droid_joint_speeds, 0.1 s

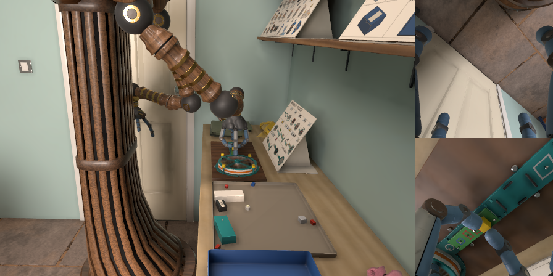R joints -5 45 -82 81 44 -92 83, 480 219 35, 0 -6 -100, 100 -2 0, 14, tips 0 -17 162, 140 0 162, 0 17 162, -138 0 164. L joints 15 27 131 118 -20 -100 -63, -117 519 0, 0 0 -100, 0 -100 0, 195, tips 0 110 179, 110 0 179, 0 -110 179, -110 0 179. Torso joints 509. Base. Camera 337 -1375 611, 0 95 -31, 100 1 2

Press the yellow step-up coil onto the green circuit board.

[0.00, 0.00, 0.00, 0.00, 0.00, 0.00, 0.00, 0.89, 0.000, -0.010, 0.001, 0.000, 0.000, 0.000, 0.000, 0.011, 0.003, 0.000, 0.000, 0.000, 0.00, 0.00, 0.00, 0.00, 0.00, 0.00, 0.00, 0.00, 0.000, 0.000, 0.000, 0.000, 0.000, 0.000, 0.000, 0.000, 0.000, 0.000, 0.000, 0.000, 0.000, 0.000, 0.000, 0.00]
